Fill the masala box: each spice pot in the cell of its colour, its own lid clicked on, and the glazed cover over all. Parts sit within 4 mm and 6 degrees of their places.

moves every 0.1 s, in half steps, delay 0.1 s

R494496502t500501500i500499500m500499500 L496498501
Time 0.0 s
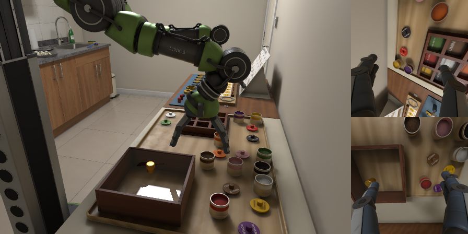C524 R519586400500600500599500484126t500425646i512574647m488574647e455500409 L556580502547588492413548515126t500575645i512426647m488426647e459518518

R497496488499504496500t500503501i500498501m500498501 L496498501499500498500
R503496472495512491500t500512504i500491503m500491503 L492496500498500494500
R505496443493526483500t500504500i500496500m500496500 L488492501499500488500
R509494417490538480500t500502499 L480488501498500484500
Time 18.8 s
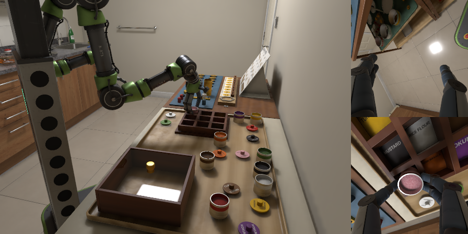C524 R524613535500600500438500422042t500471645i512530647m488530647e436581489 L412614609547582532432557453126t500575645i512426647m488426647e328569551

Rt500512497i500489498m500490498
Rt500504499i500496499m500497499
R500500500t500499500i500501500m500501500
Rt500498500i500502500m500502500
Rt500497500i500503500m500503500
Ri500503500
Rt500498500m500502500
Ri500503500m500501500
hold
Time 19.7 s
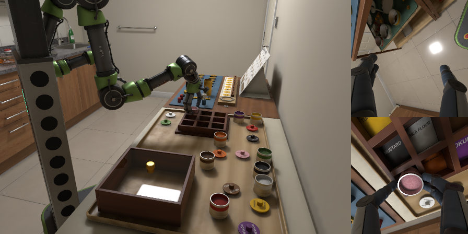C524 R524613535500600500438500422050t500467645i512534646m488534646e436581489 L412614609547582532432557453126t500575645i512426647m488426647e328569551

R498498499
R498494499
R498480499
R499462496t500499500i500499500
R505448482500502500500t500498500
R514442461500506500500t500495500i500502500m500503500
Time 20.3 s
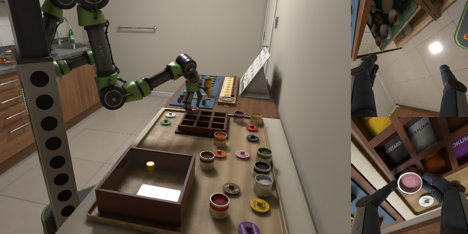C524 R524610535500600500438500422051t500467645i512535646m488534646e437581489 L412614609547582532432557453126t500575645i512426647m488426647e328569551

R525448428500510500500
R536460400500512500500t500495501i500504500m500504500
R543472380500514500500m500504500
R547482372500514500500m500503500
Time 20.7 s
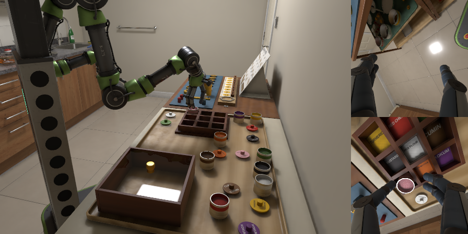C524 R527602526500600500435500424057t500462645i512537646m488536646e440580489 L412614609547582532432557453126t500575645i512426647m488426647e328569551

R546486368500514500500t500499500
R547488368498516501500
R546488368498516501500
R546490370498516501500
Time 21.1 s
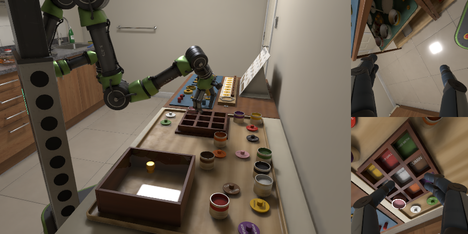C524 R535599504500600501428500430062t500460646i512539646m488539646e444580487 L412614609547582532432557453126t500575645i512426647m488426647e328569551

R544492371498514501500
R543496375499514498500
R538506391499512498500
R529516413499510498500
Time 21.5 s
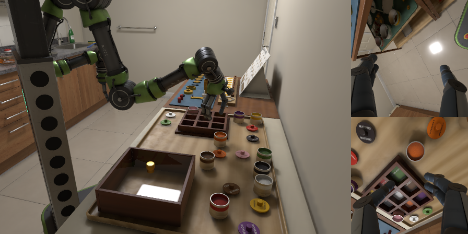C524 R543598483499600500423500437062t500460646i512539646m488539646e452578483 L413614609547582532432557453126t500575645i512426647m488426647e328569551

R518526445498508501500
R507532473498504501500 L498500501
R502528491
R498518499
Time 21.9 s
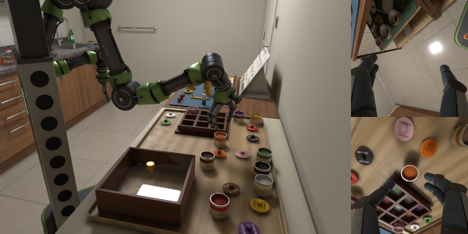C524 R547602471499600500420500441062t500460646i512539646m488539646e455577480 L413614608547582532432557453126t500575645i512426647m488426647e328569551

R498508501
R498504501
hold
hold
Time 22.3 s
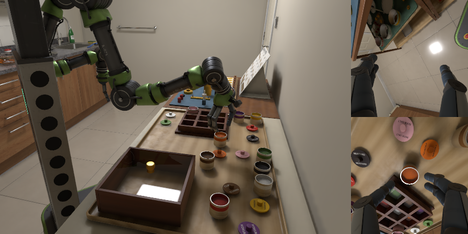C524 R547605471500600500420500441062t500460646i512539646m488539646e454577480 L413614609547582532432557453126t500575645i512426647m488426647e328569551

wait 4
R497498503
hold
hold
hold
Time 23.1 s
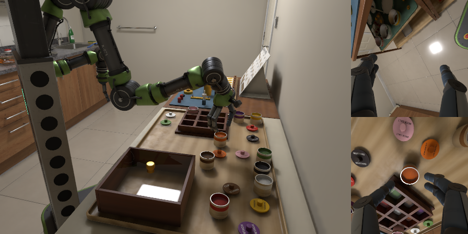C524 R547605471500600500420500441062t500460646i512539646m488539646e454577480 L413614609547582532432557453126t500575645i512426647m488426647e328569551

hold
R498510501t500503500i500498500m500498500
R498522501t500507499i500495500m500495500
R498536501t500502500i500498500m500498500
R498544501t500507499i500494500m500494500
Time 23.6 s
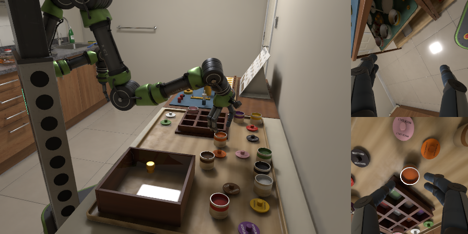C524 R547606471500600500420500441058t500462645i512537646m488538646e454577480 L413614609547582532432557453126t500575645i512426647m488426647e328569551

R498542501t500502500i500499500m500498500
R498534501t500507499i500495499m500495499
R498522501t500504500i500495500m500495500
R498514499t500504500
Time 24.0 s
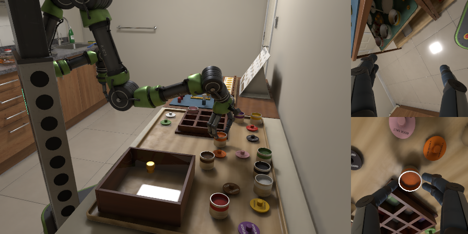C524 R547613471499600500420500441049t500467645i512534646m488534646e452578480 L413614609547582532432557453126t500575645i512426647m488426647e328569551

Rt500498501i500501501m500496501
Rt500503500i500498500m500498500
R498502501t500510498i500493499m500494499
Rt500517495i500488497m500490497
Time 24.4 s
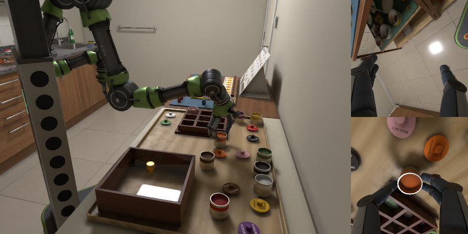C524 R547615471500600500420500441046t500468645i512532647m488531647e451578480 L413614609547582532432557453126t500575645i512426647m488426647e328569551

Rt500516495i500488497m500489497
Rt500516496i500487497m500487497
R498490501
R498476501
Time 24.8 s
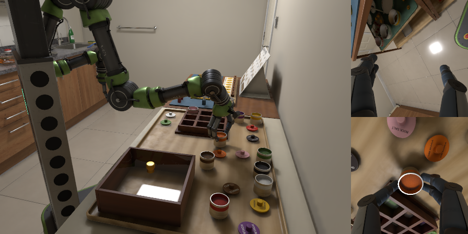C524 R547615471500600500420500441042t500471644i512531646m488530646e451578480 L413614609547582532432557453126t500575645i512426647m488426647e328569551

R493452510
R482430526
R469422551
R454428578
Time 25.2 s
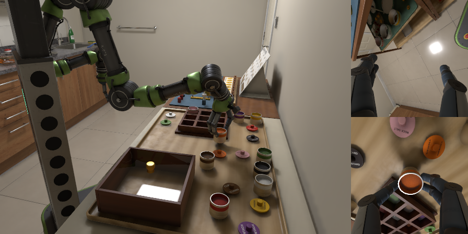C524 R547609473500600500420500441042t500471645i512531646m488530646e452578481 L413614609546582532432557453126t500575645i512426647m488426647e328569551

R441442600
R434454612
R431464615
R429468616
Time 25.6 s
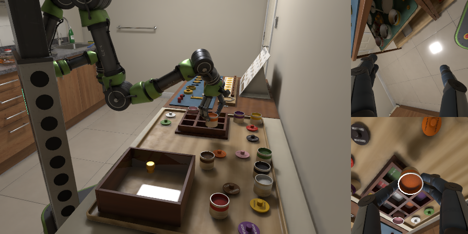C524 R538599487500600500420500441042t500471645i512531646m488530646e446579484 L413614609546582532432557453126t500575645i512426647m488426647e328569551

R431474615
R432476613
R438486603
R446498588
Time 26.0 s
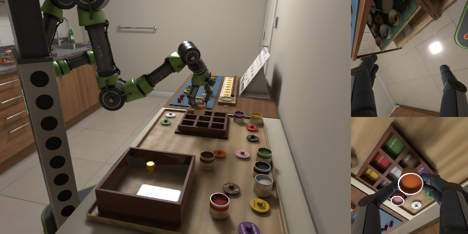C524 R527595507500600499420500441042t500471645i512531646m488530646e438581487 L413614609547582532432557453126t500575645i512426647m488426647e328569551

R462514563
R479526535
R489530513
R497524503
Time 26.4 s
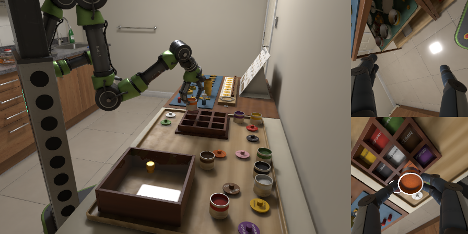C524 R520596519500600500420500441042t500471645i512531646m488530646e433581487 L412614609547582532432557453126t500575645i512426647m488426647e328569551

R498514501
hold
R498502501
hold
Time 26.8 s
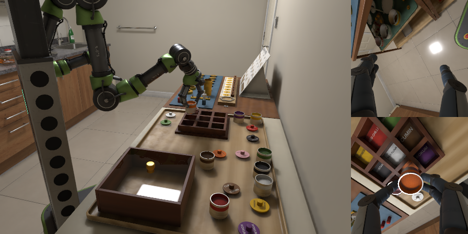C524 R520599519500600500420500441042t500471645i512531646m488530646e431581487 L413614609547582532432557453126t500575645i512426647m488426647e328569551

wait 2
R499498498
hold
R499508498
R498524499
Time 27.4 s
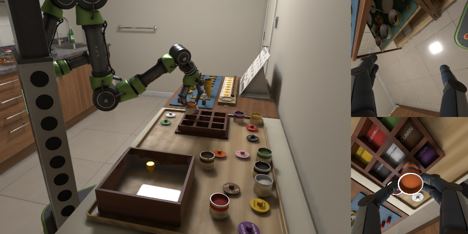C524 R520599519500600500420500441042t500471645i512531646m488530646e431581487 L412614609547582532432557453126t500575645i512426647m488426647e328569551

R498544499
R498558499
R499560498
R498552499
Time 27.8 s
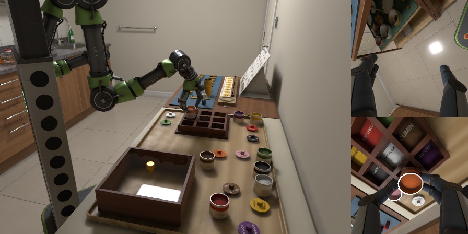C524 R520607519499600500420500441042t500471645i512531646m488530646e429581486 L412614609547582532432557453126t500575645i512426647m488426647e328569551

R498534501
R498518501
hold
hold
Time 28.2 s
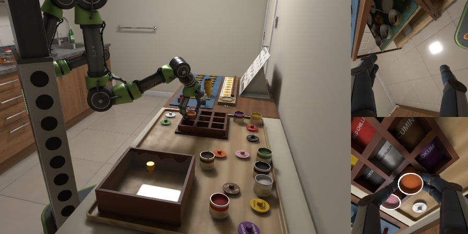C524 R520612519500600500420500441042t500471645i512531646m488530646e426581485 L412614609547582532432557453126t500575645i512426647m488426647e328569551

hold
Rt500508498i500493499m500493499
Rt500501500i500499500m500500501
Rt500499500i500502500m500502500
Rt500497500i500503500m500503500
Ri500503500
Rm500502500
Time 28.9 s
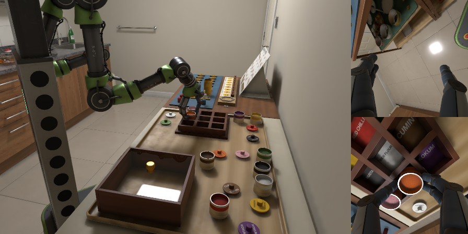C524 R520612519500600500420500441046t500469645i512533647m488532647e426581485 L412614609547582532432557453126t500575645i512426647m488426647e328569551

Rt500498500i500501500m500501500
Rt500498500
R500498500
R500496500t500498501
R500486500
R499472498
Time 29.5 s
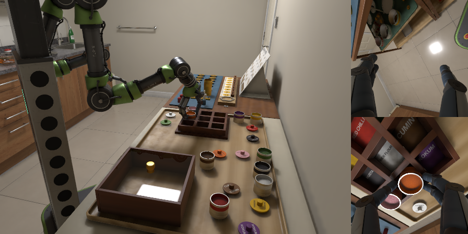C524 R520612519500600500420500441051t500466645i512534646m488534647e426581485 L412614609547582532432557453126t500575645i512426647m488426647e328569551

R504456491
R513446473499502498500
R526448447500504500500t500497500i500503500m500503500
R543458417500506500500
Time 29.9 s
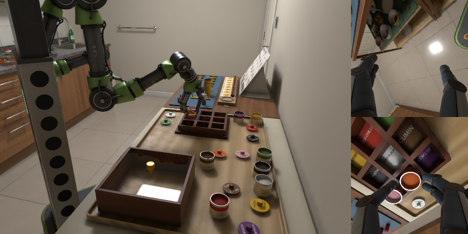C524 R521606517500600500419500441052t500465646i512534646m488534647e428581486 L412614609547582532432557453126t500575645i512426647m488426647e328569551

R553472393500508500500t500495500i500504500m500505500
R560482381500508500500i500503500
R560488377500508500500
R562490376500508500500
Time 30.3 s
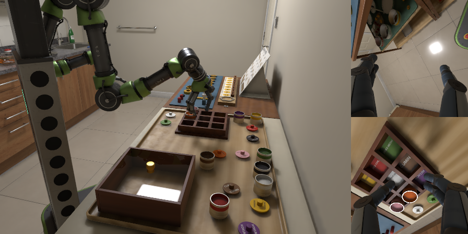C524 R530601500500600501417500444061t500460646i512538646m488538647e436581487 L413614609547582532432557453126t500575645i512426647m488426647e328569551

R562492376498510499500
R562492376498510499500
R562492376498510499500
R562492376500510500500
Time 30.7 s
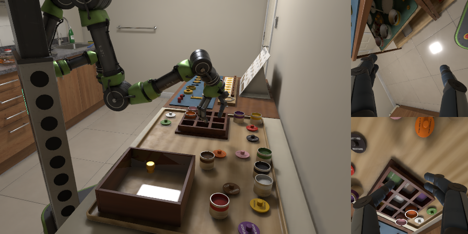C524 R541600479500600500414500449062t500460646i512539646m488538647e446579484 L413614609547582532432557453126t500575645i512426647m488426647e328569551

R562492376500508500500
R560492377500508500500
R560492377498508499500
R561492379498510499500
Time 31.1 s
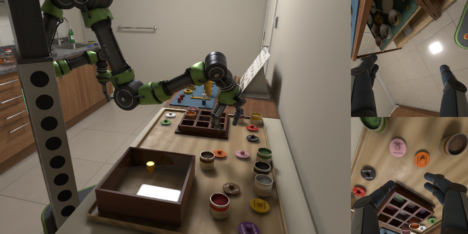C524 R551599459499600501412500453062t500460646i512539646m488538647e458576477 L413614609547582532432557453126t500575645i512426647m488426647e328569551

R561492379498510499500
R561490379499510498500
R559492379499510498500
R559494379499508498500
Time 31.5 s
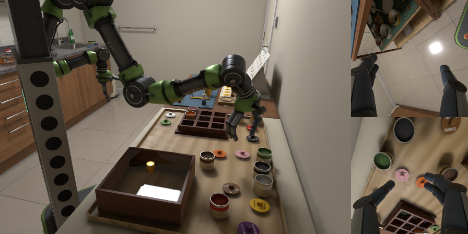C524 R562598438500600501409500458062t500460646i512539646m488538647e470569467 L413614609547582532432557453126t500575645i512426647m488426647e328569551

R554502391498508499500
R546512408498506499500
R531524435
R516532462499504498500
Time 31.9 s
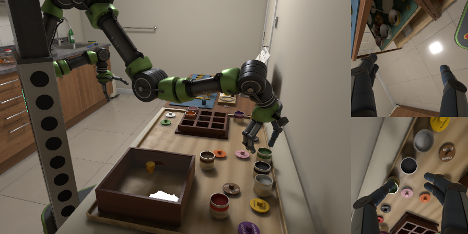C524 R571599421500600500407500462062t500460646i512539646m488539647e480560457 L413614608547582532432557453126t500575645i512426647m488426647e328569551

R504530486
R499522498
R496512501
hold
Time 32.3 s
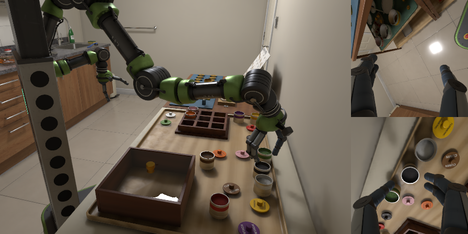C524 R573604417500600500407500463062t500460646i512539646m488539647e482558454 L413614609547582532432557453126t500575645i512426647m488426647e328569551

R498500501
hold
R498498501
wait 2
R496510501t500503500i500498500m500498500
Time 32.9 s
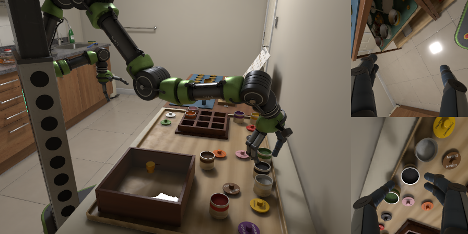C524 R573605417500600500407500463062t500460646i512539646m488539647e482558455 L413614608547582532432557453126t500575645i512426647m488426647e328569551

R496522501t500507499i500495500m500495500
R496538501t500502500i500498500m500498500
R498544501t500507499i500494500m500494500
R498542501t500502500i500499500m500498500
